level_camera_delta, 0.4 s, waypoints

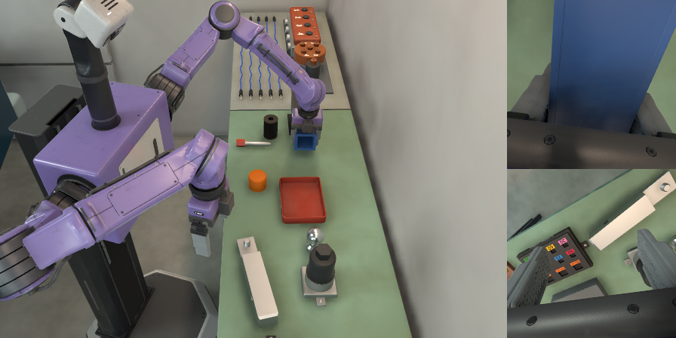R -89 738 591, 0 100 0, 30 0 95, 94. L 167 984 1174, 0 100 9, 100 0 -5, 67. Base. Camera 1044, 0 69 72, 100 1 0

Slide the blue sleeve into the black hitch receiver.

R499500499 L503495513497496500490 B500500500
